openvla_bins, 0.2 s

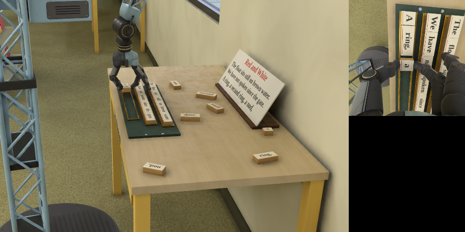R -218 -140 2154, -1 85 52, 98 -9 16, 31, tips 0 -28 175, 30 95 176, 0 26 178, -30 97 176. Base. Camera 754, 2 -93 -38

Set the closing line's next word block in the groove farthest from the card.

127 134 132 129 129 129 27 128 128 128 128 128 128 128 128 128 128 128 128 128 128 128
